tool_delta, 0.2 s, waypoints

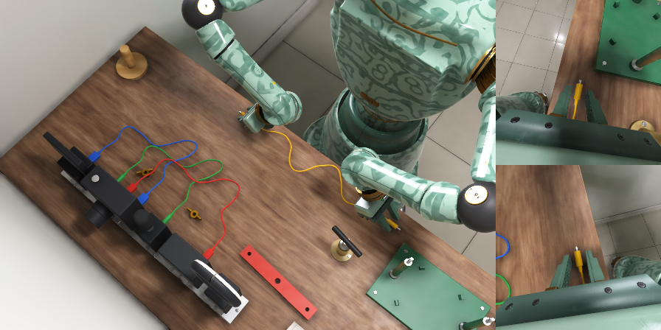R -52 1252 672, -44 82 36, 65 1 76, 28. L 305 1253 368, 45 81 -37, -65 1 -76, 28. Base. Camera 1268, -4 92 39, 100 4 0

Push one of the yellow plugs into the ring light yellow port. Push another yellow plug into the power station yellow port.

R500500499500500500472 L500500500500500500472 B500500500
